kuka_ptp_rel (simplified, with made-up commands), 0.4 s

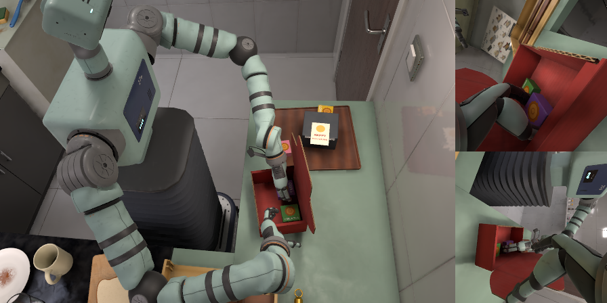R joints 29 48 -9 91 136 -106 -87, 476 -251 1016, 52 43 -74, -64 77 0, 81, tips 13 -10 103, 18 89 104, 3 90 105. L joints 67 24 -89 81 57 -36 17, 470 -52 837, 27 6 -96, -22 97 0, 51, tips 13 -8 105, 18 -71 106, 4 -71 106. Torso joints 326. Base. Camera 472 -558 1873, -17 52 -84, 98 13 -12

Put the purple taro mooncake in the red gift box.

L: PTP_REL {A1 -0.99, A2 -1.11, A3 -0.37, A4 -2.26, A5 -0.62, A6 1.50, A7 -1.18}
L: GRIP(36.2)
L: SET_thumb({thumb_x 0.4, thumb_y -1.2, thumb_z 0.3})
